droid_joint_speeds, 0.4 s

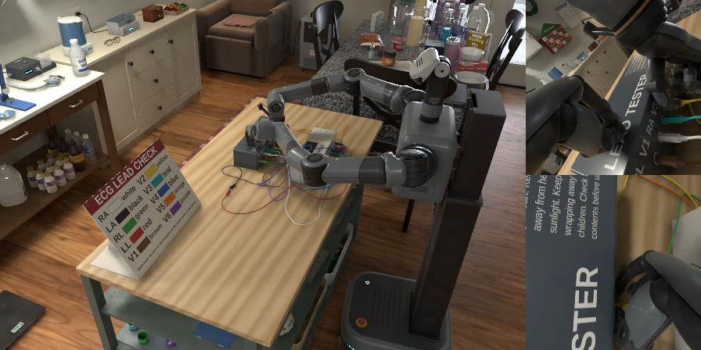R joints 80 54 -89 58 -80 83 -34, 644 -241 30, 27 42 -87, -55 -67 -49, 0, tips 12 37 107, 25 54 110, 6 45 63, -14 43 56. L joints 78 23 -73 68 76 -30 6, 697 -153 99, 18 -25 -95, -53 79 -31, 0, tips 15 -48 121, 24 -52 125, 6 -52 124, -13 -51 121. Torso joints 570. Base. Camera 176 1486 1129, 24 -79 -57, -96 -28 0

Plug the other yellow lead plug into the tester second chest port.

[0.00, 0.13, 0.00, 0.24, -0.02, -0.03, 0.11, 1.00, -0.017, -0.040, 0.018, 0.003, 0.046, 0.031, 0.000, 0.000, 0.000, 0.000, 0.000, 0.000, 0.00, 0.02, 0.00, 0.05, -0.03, -0.01, 0.04, 1.00, 0.000, 0.000, 0.000, 0.000, 0.000, 0.000, 0.000, 0.000, 0.000, 0.000, 0.000, 0.000, 0.000, 0.001, 0.000, 0.003]
